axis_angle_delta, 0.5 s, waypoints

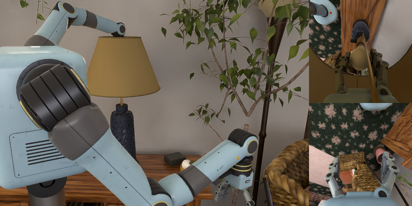R 514 -241 270, -1 0 -100, 0 100 0, 104. L 471 609 581, 4 -2 -100, 38 93 0, 55. Camera -44 -745 812, 46 85 -27, 88 -47 1

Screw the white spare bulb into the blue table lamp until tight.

right position: 0.0 0.0 0.0
left position: 0.1 0.0 0.0; rotation: 0.00 0.00 1.00 18.9; gripper: 7.0
